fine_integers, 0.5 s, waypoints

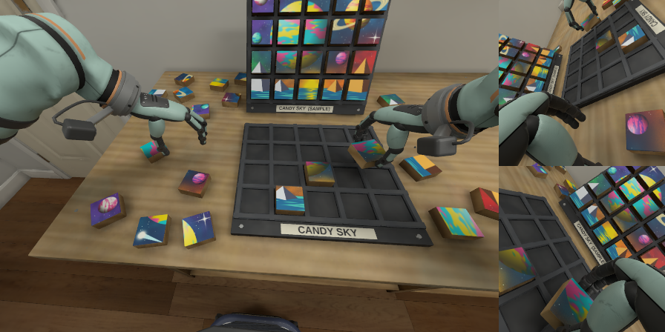R 506 -196 75, 0 -1 -100, 95 30 0, 45, tips 13 9 105, 18 67 105, 3 67 106. L 504 162 75, -1 -1 -100, -50 87 0, 61, tips 13 -3 105, 18 -76 106, 3 -76 105. Base. Head 4 32. Camera 257 6 334, 61 6 -79, 7 -100 -3
50578,-19649,7506,18526,25352,-99,4487,1268,935,10455,1804,6684,10544,338,6680,10563,50392,16232,7550,8058,-30283,93,6090,1261,-270,10478,1755,-7616,10553,318,-7624,10530,0,0,0,757,5660

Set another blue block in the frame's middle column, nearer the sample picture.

48676,-6808,6765,21644,22870,-5,3022,1459,2732,10157,1776,5644,10423,345,5933,10427,53839,25324,6480,11415,-29239,10,6129,1270,-246,10475,1751,-7637,10550,323,-7645,10532,14,-5,0,743,5643
